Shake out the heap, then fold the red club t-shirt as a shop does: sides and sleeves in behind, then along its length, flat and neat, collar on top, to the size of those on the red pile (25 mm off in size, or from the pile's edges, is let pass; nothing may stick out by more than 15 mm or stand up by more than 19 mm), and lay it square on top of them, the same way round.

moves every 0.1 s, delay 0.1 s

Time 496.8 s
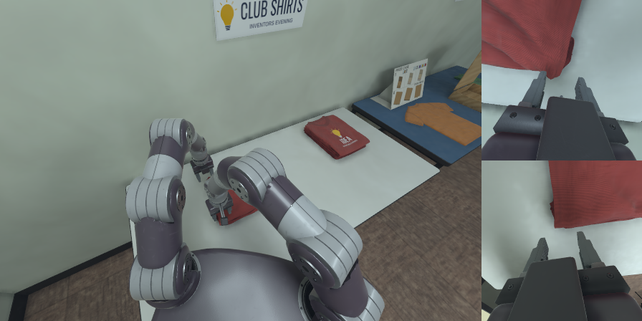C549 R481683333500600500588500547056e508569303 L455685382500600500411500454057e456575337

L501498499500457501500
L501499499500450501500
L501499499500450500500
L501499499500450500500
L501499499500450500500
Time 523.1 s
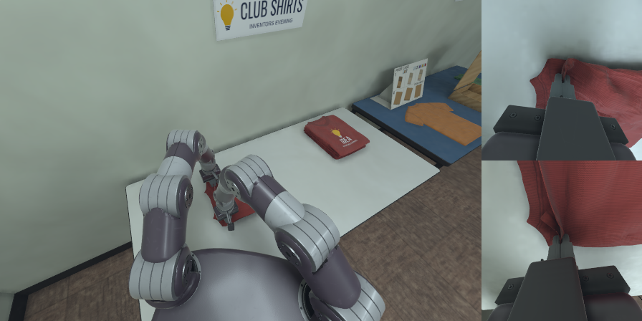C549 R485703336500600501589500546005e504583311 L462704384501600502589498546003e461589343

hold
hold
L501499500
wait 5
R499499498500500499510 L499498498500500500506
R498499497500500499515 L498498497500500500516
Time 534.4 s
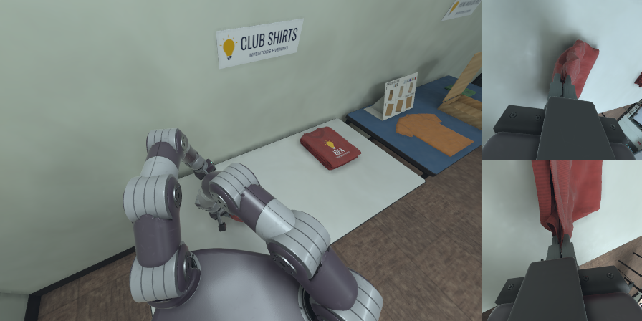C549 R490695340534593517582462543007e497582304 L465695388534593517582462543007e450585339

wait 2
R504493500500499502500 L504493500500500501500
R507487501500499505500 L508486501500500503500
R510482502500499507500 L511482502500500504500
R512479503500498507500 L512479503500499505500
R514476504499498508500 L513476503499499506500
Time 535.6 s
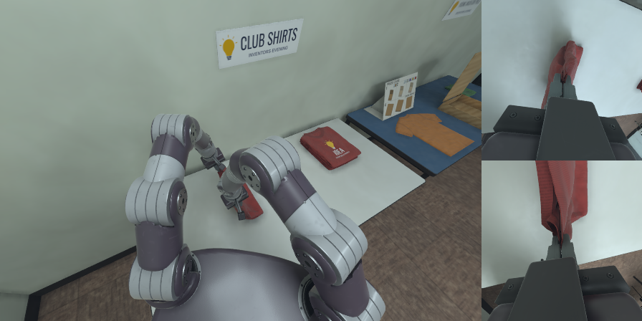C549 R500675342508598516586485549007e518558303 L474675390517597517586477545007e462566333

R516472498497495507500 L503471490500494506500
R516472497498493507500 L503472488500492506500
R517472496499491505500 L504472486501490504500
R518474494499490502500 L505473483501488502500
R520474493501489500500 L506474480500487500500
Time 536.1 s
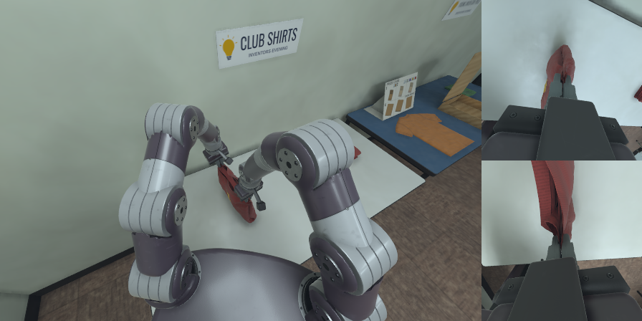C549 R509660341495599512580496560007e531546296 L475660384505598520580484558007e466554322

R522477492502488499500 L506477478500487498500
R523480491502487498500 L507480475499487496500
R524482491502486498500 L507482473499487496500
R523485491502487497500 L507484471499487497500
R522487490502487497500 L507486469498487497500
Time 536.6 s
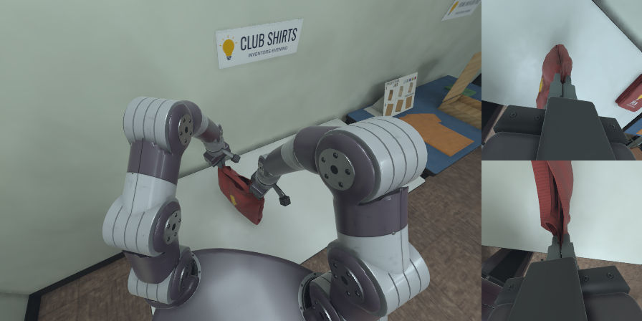C549 R521649338493599515563493577007e541538286 L479649372504598522563481575006e466544308

R521488489502487497500 L507489469498487496500
R521490490502487497500 L507491468498487496500
R520492489502488496500 L508492468498488496500
R519494488502488496500 L509493468498488496500
R518495488501488497500 L509495467498488496500
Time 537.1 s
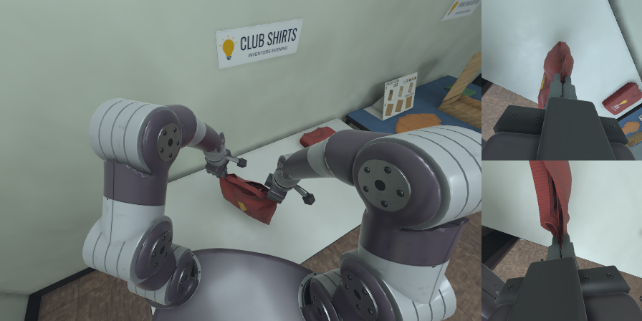C549 R532644332495598517543487589007e546534277 L483644356506598521542479588006e466538295

R518496488501489497500 L510496467498489496500
R517496488501490496500 L510497468498489497500
R516497487501490496500 L510497468497490497500e498494482
R514498488501491497500 L509498470497491497500e498493486
R511498490501492498500e503499489 L508499475497492497500e499494489
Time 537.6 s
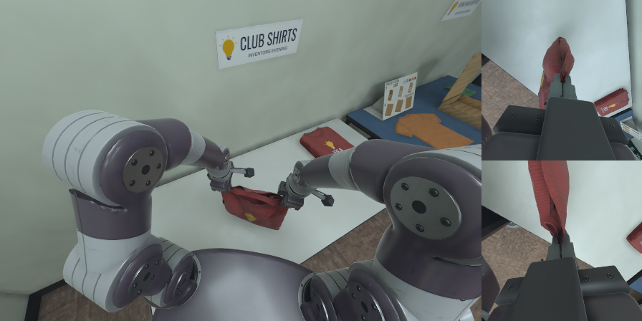C549 R541643326497598518523483596007e549532271 L488642339508598519522480595006e464535284

R509499492501494498500 L508499479497494497500
R507499493500496498500 L506499483498495498500
R504499496500497499500 L503499490
hold
hold
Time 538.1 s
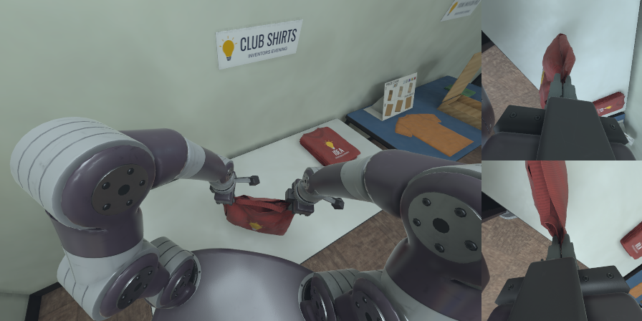C549 R545643323497598519514481597007e550533268 L491642330509598518513481597006e463534280

L500500500
hold
R500499499
hold
R499498499
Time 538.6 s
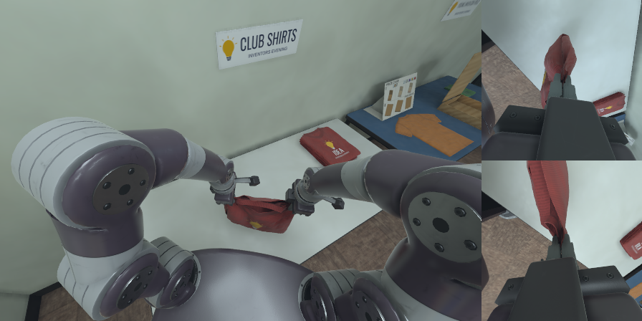C549 R545643323497598519514482597007e550533267 L491642330509598517513482597006e463534280

hold
hold
hold
hold
hold
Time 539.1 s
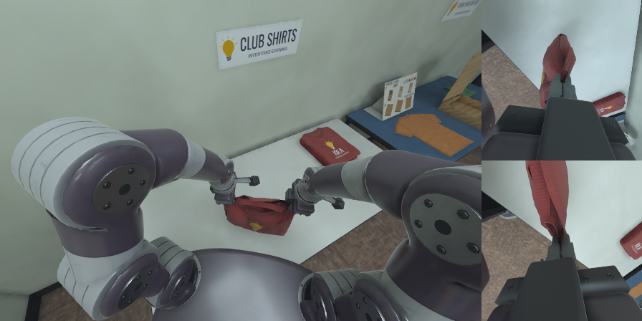C549 R545642323497598519514482597007e550533267 L491642330509598517513482597006e463534280

hold
hold
hold
hold
hold
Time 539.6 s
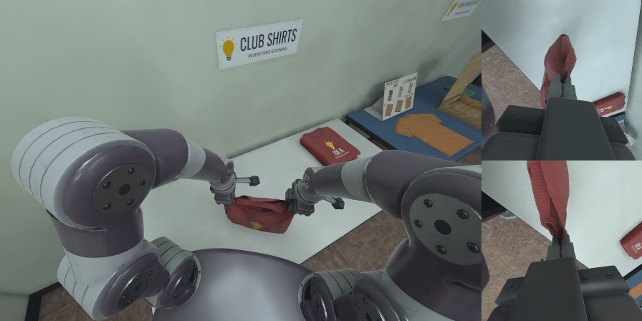C549 R545642323497598519514482597007e550533267 L491642330509598517513482597006e463534280

hold
hold
hold
hold
hold
hold
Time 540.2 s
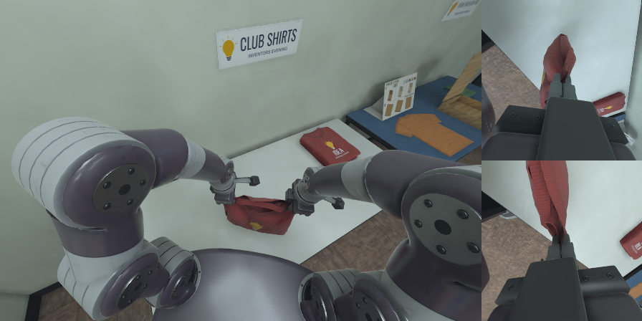C549 R545642323497598519514482597007e550533267 L491642330509598517513482597006e463534280

hold
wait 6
R500498500 L500498499
R500494500e500495500 L500493499e500494500
R500488499e500488500 L500488500e500488501
R500486499e500486501 L500486500e501486502
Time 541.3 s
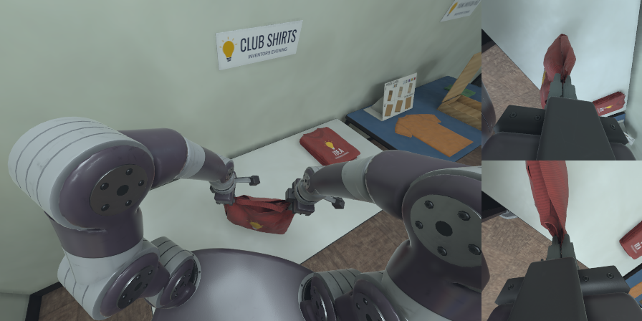C549 R545642323497598519514481597007e550533267 L491642330509598517513482597006e463534280

R500491499e500490501 L500490499e500490501
hold
R500499500
hold
hold
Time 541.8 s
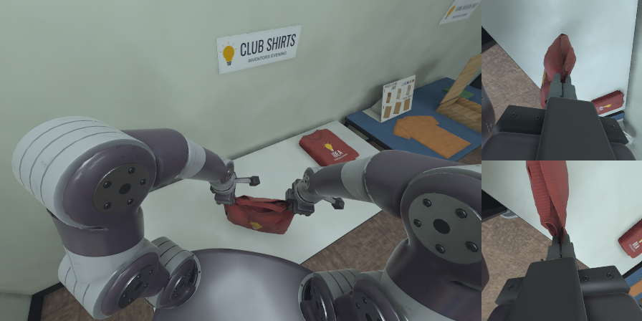C549 R545642323497598519514482597007e550533267 L491642330509598517513482597006e463534280

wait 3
B501496501
B503492503
B506487505
B507482507
B509478508
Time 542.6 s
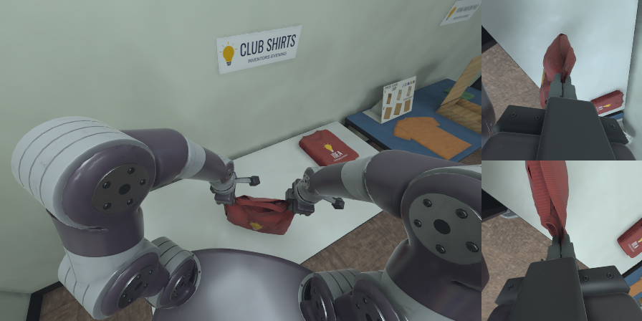C549 R545642323498598519514481597007e553533268 L492642330509598517513482597006e466534281

B511474509
B513470511
B514466513
B515462514
B517459515
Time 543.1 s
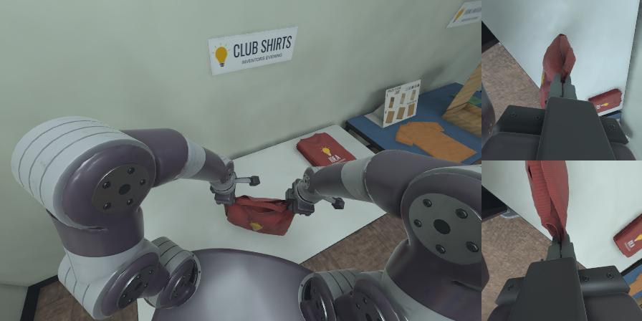C549 R545642323497598519514481597007e553533268 L491642330509598517513482597006e466534281

B519454517
B520451518
B522448519
B523446520
B524442521
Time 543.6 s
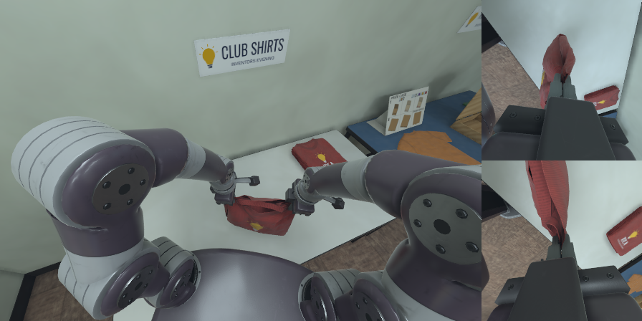C549 R545642323497598519514481597007e554533269 L491642330509598517513482597006e467534281

B524441522
B526440523
B527438523
L500500501 B527436523
B527434524
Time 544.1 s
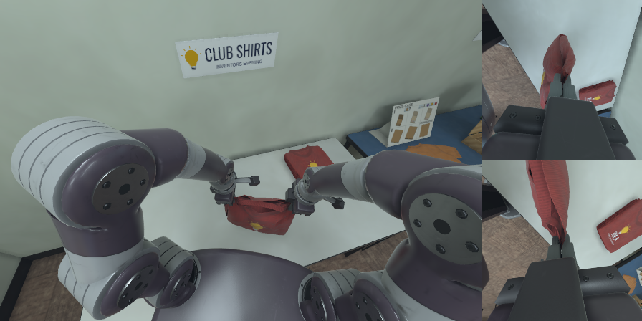C549 R545642323497598519514481597007e554533269 L491642330509598517513482597006e467534281

B528434525
B529433525
B529432525
B529431526
B529432526
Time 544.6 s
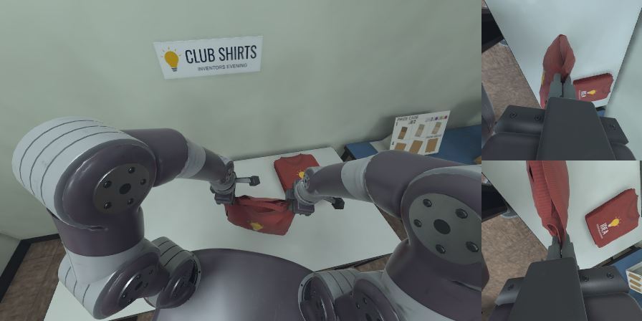C549 R545642323497598519514481597007e555533269 L491642330509598517513482597006e468534281

B528434524
B528433524
B527436524
B528436524
B527438523
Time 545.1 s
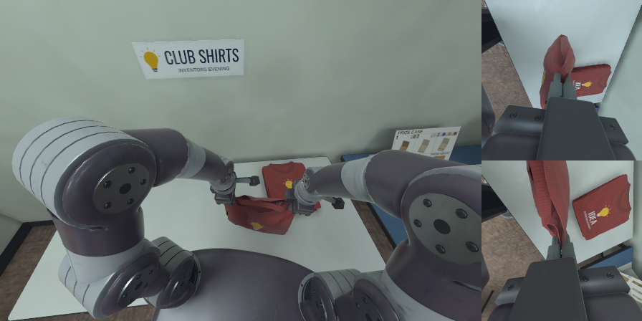C549 R545642323497598519514481597007e554533269 L491642330509598517513482597006e467534281

B525439522
B524443521
B523445521
R498499499 B522448520
B521450519
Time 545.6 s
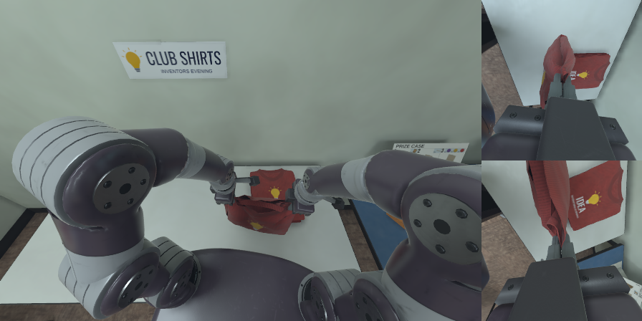C549 R545642323497598519514482597007e553533268 L491642330509598517513482597006e466534281

B519454517
B517457515
B516462514
B515465513
B513469511
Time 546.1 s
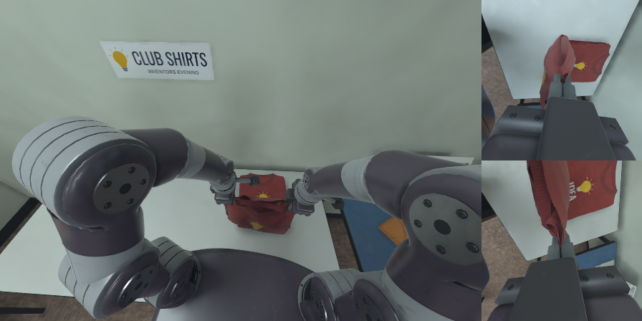C549 R545642323497598519514482597007e551533268 L491642330509598517513482597006e464534281

B511472510
B509477509
B507482507
B506486505
B504491503
